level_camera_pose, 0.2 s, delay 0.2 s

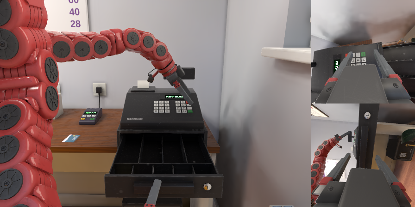R 2 389 525, 18 -2 98, -1 100 2, 80. L 134 224 953, 58 78 25, -1 31 -95, 66. Camera 425, 0 26 97, 100 0 0
R501597381518498598499600502080 L533556488558578525499531405066

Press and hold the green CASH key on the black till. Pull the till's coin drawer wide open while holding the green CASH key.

R502597378518500598500600500080 L533555488558578524499531405080
